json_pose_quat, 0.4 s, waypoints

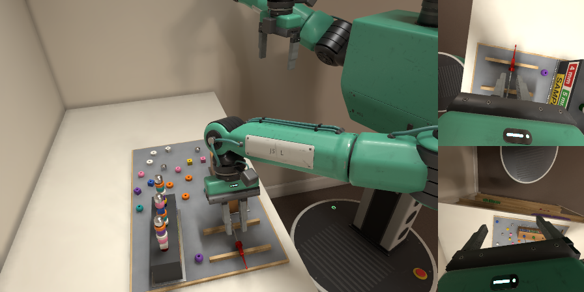R 331 -248 301, 1 1 -100, 0 100 1, 110. L 650 11 59, 12 35 -93, 95 -33 0, 23. Camera 906 372 587, -42 -70 -57, -84 53 -3
{"right": {"position": [0.331, -0.248, 0.301], "rotation": [0.003, 0.000, 1.000, 0.003], "gripper": 0.110}, "left": {"position": [0.650, 0.011, 0.059], "rotation": [0.107, -0.800, -0.571, -0.154], "gripper": 0.023}}

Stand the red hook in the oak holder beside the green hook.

{"right": {"position": [0.332, -0.248, 0.300]}, "left": {"position": [0.650, 0.011, 0.029], "rotation": [0.107, -0.802, -0.567, -0.154]}}
